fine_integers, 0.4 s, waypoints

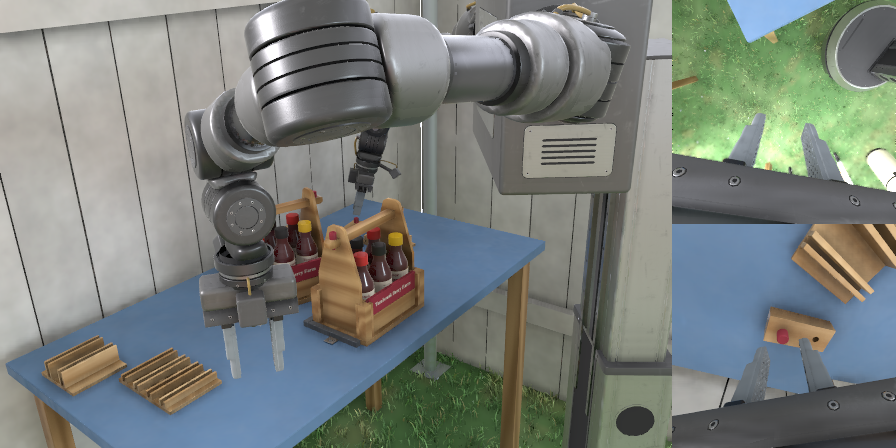R 397 -739 72, 25 2 -97, -7 100 0, 34. L 449 360 281, 0 0 -100, -95 -30 0, 42. Base. Camera 264 1042 741, 10 -92 -37, -99 -9 -5
39684,-73937,7232,-977,28825,115,3442,44904,35966,28123,25310,-18560,-61,4199,0,0,0

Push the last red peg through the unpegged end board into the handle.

39794,-73884,4509,-979,28839,92,3442,44926,35976,28107,25307,-18558,-62,4199,3,-1,0
